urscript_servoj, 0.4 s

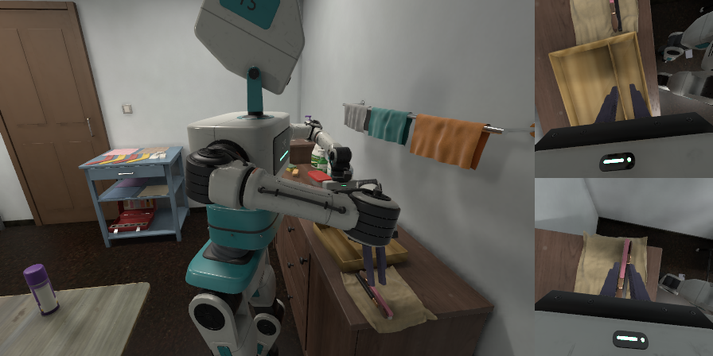R joints 80 2 -101 88 -110 99 -25, 426 -30 59, 16 -36 -92, -92 -39 -1, 22. L joints 72 71 -89 136 -105 69 -1, 326 204 92, 9 -23 -97, -92 -39 1, 28. Torso joints 396. Base. Camera 291 -664 588, -26 90 -35, 96 27 -2
servoj([1.3911, 0.0308, -1.7657, 1.5302, -1.9200, 1.7262, -0.4352]) # right
rq_move(211) # right
servoj([1.2595, 1.2315, -1.5565, 2.3712, -1.8324, 1.2065, -0.0192]) # left
rq_move(200) # left
set_torso([0.396])
set_base([0.000, 0.000, 0.0000])

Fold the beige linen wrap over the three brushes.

servoj([1.3975, 0.2310, -1.6828, 1.6744, -1.8684, 1.6337, -0.5062]) # right
rq_move(205) # right
servoj([1.2598, 1.2306, -1.5563, 2.3718, -1.8328, 1.2077, -0.0178]) # left
set_base([0.000, 0.000, -0.0002])
